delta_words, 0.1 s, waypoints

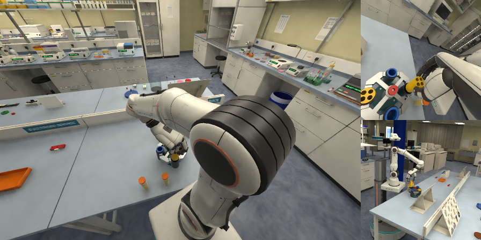R -31 543 362, 1 100 -2, 94 -2 -34, 34, tips 22 39 176, 33 95 178, 8 95 178, -14 61 79, -31 60 72. Base. Camera 759, 0 68 73, 100 0 0

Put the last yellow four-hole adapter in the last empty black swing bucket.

R left 3 down 11 away 2 ccw 1 close 16t502519495i499491498m500491497r500500500l501499501 B500501500
